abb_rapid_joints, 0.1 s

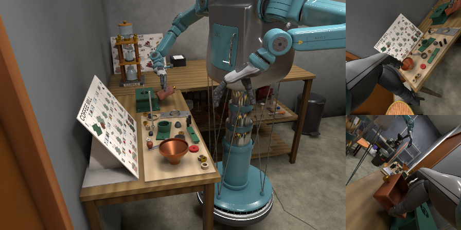R joints 17 71 -56 95 150 -41 -117, 324 -274 79, 13 39 -91, 22 88 41, 56, tips 16 -1 125, 15 94 126, 6 44 63. L joints 117 111 -125 138 74 -50 0, 309 350 242, 0 0 -100, -86 50 0, 96, tips 15 12 123, 21 -106 124, 4 -106 125. Torso joints 389. Base. Camera 780 963 588, -33 -83 -46, -92 40 -5
T_ROB_R: MoveAbsJ [16.8,70.9,-55.9,95.0,149.9,-40.6,-117.3], vmax, fine, tool0;
T_ROB_R: g_MoveTo 55.8;
T_ROB_R: Set_thumb [15.6,-1.4,124.8];
T_ROB_R: Set_index [15.5,94.4,125.9];
T_ROB_R: Set_middle [6.1,44.4,62.9];
T_ROB_L: MoveAbsJ [116.8,111.1,-125.5,138.2,74.0,-49.6,-0.1], vmax, fine, tool0;
T_ROB_L: g_MoveTo 96.0;
T_ROB_L: Set_thumb [15.1,12.0,123.1];
T_ROB_L: Set_index [21.2,-105.6,124.2];
T_ROB_L: Set_middle [4.1,-106.2,125.3];
Set_torso [389.3];
Set_base [0.0,0.0,0.0];

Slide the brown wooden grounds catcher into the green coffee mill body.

T_ROB_R: MoveAbsJ [13.9,67.1,-52.7,90.6,147.0,-42.3,-117.6], vmax, fine, tool0;
T_ROB_R: g_MoveTo 39.7;
T_ROB_R: Set_thumb [16.2,15.2,125.7];
T_ROB_R: Set_index [15.2,79.4,127.6];
T_ROB_L: MoveAbsJ [116.9,110.7,-125.6,138.2,73.9,-49.6,0.2], vmax, fine, tool0;
Set_base [-0.1,0.0,0.0];
